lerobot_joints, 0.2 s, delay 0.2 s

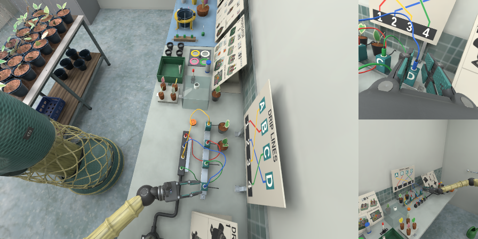R joints 76 43 86 91 -23 38 109, 1018 -174 118, 97 22 -6, 22 -98 -1, 29. Torso joints 605. Base. Camera 990 -211 913, -9 43 -90, 99 8 -6
{"j1.pos": 76.2, "j2.pos": 43.2, "j3.pos": 85.6, "j4.pos": 90.6, "j5.pos": -23.2, "j6.pos": 37.5, "j7.pos": 108.6, "grip.pos": 26, "t1.pos": 604.5, "forward.pos": 0.0, "left.pos": 0.0, "turn_left.pos": 0.0}

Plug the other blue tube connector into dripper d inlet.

{"j1.pos": 91.5, "j2.pos": 47.8, "j3.pos": 76.1, "j4.pos": 101.8, "j5.pos": 12.5, "j6.pos": 40.5, "j7.pos": 88.1, "grip.pos": 35, "t1.pos": 603.9, "forward.pos": -0.1, "left.pos": 0.0, "turn_left.pos": 0.0}
